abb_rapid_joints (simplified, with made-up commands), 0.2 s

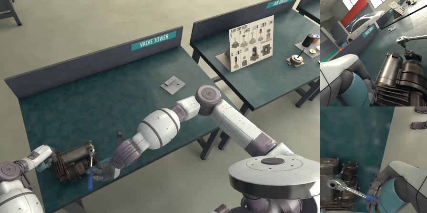R joints 127 1 -89 98 -105 59 44, 633 412 131, 43 85 -32, -28 -21 -94, 13, tips 22 40 153, 34 71 154, 9 76 154. L joints 111 69 -69 69 125 -68 -64, 811 539 97, 12 -16 -98, -55 81 -20, 0, tips 30 -55 100, 25 -63 155, 8 -54 93. Torso joints 276. Base. Camera 209 401 1134, 45 -37 -81, -58 -81 5
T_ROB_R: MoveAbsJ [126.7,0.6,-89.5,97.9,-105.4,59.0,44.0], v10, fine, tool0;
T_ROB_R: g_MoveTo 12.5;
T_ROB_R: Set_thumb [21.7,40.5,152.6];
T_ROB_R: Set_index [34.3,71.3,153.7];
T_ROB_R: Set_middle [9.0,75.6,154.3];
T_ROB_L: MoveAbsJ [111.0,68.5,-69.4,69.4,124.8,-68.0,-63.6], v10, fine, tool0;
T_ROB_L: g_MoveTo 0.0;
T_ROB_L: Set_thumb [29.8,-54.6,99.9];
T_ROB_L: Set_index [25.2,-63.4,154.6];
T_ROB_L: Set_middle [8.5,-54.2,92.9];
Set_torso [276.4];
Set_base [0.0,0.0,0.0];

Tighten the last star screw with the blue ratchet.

T_ROB_R: MoveAbsJ [126.4,-3.0,-89.6,95.1,-110.4,62.3,55.0], v100, fine, tool0;
T_ROB_R: g_MoveTo 0.1;
T_ROB_R: Set_thumb [37.1,88.1,127.8];
T_ROB_R: Set_index [31.5,58.0,148.3];
T_ROB_R: Set_middle [6.8,47.0,137.3];
T_ROB_L: MoveAbsJ [110.2,67.8,-70.2,68.7,124.0,-67.7,-64.2], v50, fine, tool0;
T_ROB_L: Set_thumb [29.7,-54.3,99.8];
T_ROB_L: Set_index [24.4,-68.4,155.3];
T_ROB_L: Set_middle [8.2,-54.0,92.5];
Set_base [0.0,-0.2,0.0];
